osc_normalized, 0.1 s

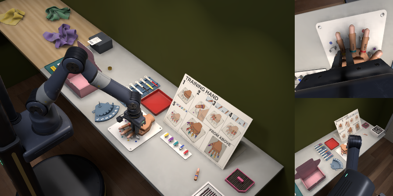R 383 -351 41, 0 -1 -100, -11 99 -1, 14. Base. Camera -308 -1240 1444, 46 52 -72, 75 -66 -1

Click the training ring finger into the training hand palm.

[-0.005, 0.005, -0.021, 0.000, 0.000, 0.000, 1.00, 0.000, 0.000, 0.000]
